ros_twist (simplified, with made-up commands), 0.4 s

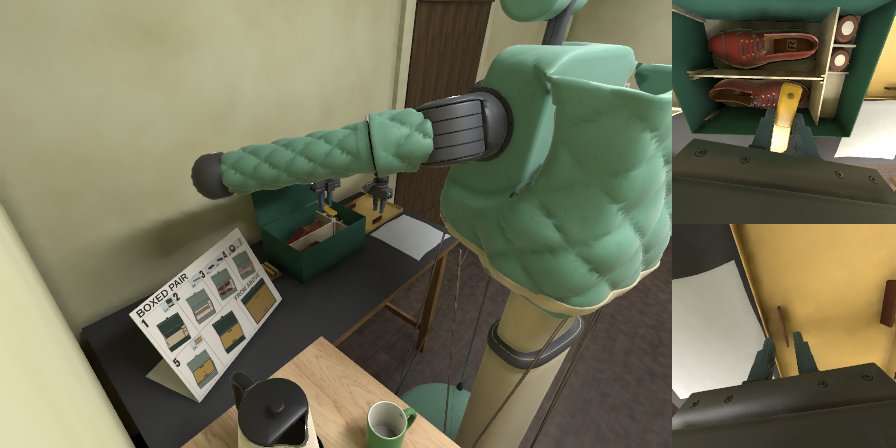R 734 -121 869, 0 0 -100, 96 27 0, 26. L 650 213 1025, -1 0 -100, 6 -100 0, 24. Base. Camera -415 814 1707, 72 -44 -53, -51 -86 1

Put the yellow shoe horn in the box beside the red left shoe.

right_twist: {linear: {x: 0.000, y: -0.001, z: 0.000}, angular: {x: 0.00, y: 0.00, z: 0.00}}
right_gripper: {position: 0.026}
left_twist: {linear: {x: 0.037, y: -0.220, z: -0.061}, angular: {x: 0.00, y: 0.00, z: 0.43}}
left_gripper: {position: 0.010}
cmd_vel: {linear: {x: 0.000, y: 0.000}, angular: {z: 0.000}}
